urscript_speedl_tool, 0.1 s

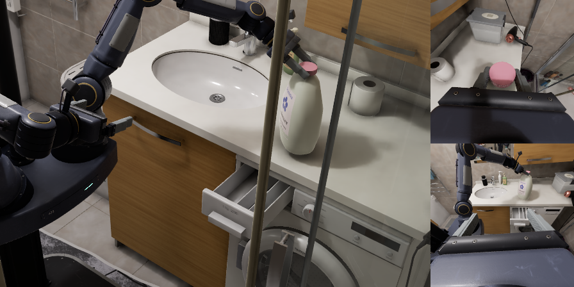R -203 802 1159, 44 33 84, 88 1 -47, 110. L 310 935 1610, 76 53 -38, -45 0 -89, 52. Camera 1219, 3 60 80, 100 -5 0

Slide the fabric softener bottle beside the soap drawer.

speedl(in_tool([0.000, 0.000, 0.000, 0.00, 0.00, 0.00]), a=5) # right
rq_move(0) # right
speedl(in_tool([-0.106, -0.019, -0.156, 0.50, -0.06, -0.30]), a=5) # left
rq_move(156) # left
